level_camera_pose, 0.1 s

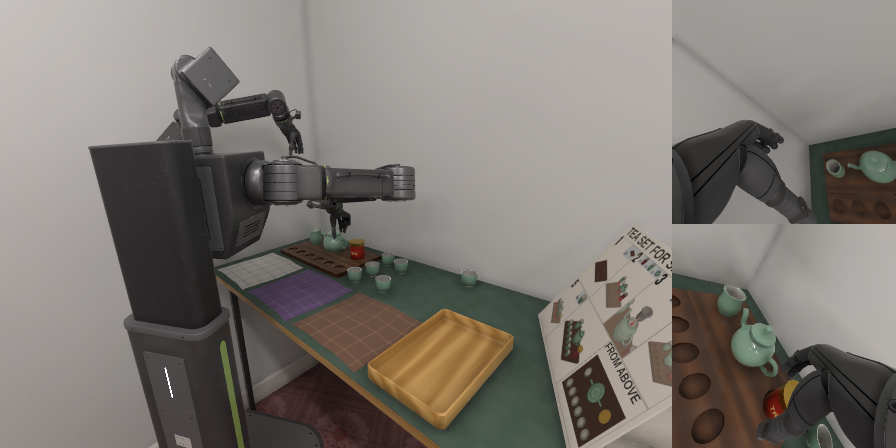R -11 353 1141, 0 100 0, 40 -1 92, 66, tips 13 0 104, 20 79 105, 5 79 105, -9 34 55, -18 33 50. L -161 44 1256, 0 100 0, -30 0 -95, 81, tips 13 10 103, 18 -89 104, 3 -90 105, -11 -90 102, -24 -88 86. Base. Camera 483, -2 27 96, 100 6 0
R497588535500600500540499592066t500500500i500500500m500500500r500500500l500500500 L460511564500600500470500405081t500500500i500500500m500500500r500500500l500500500 B500500500

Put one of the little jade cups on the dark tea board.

R501592522500600499540500592066r500500499
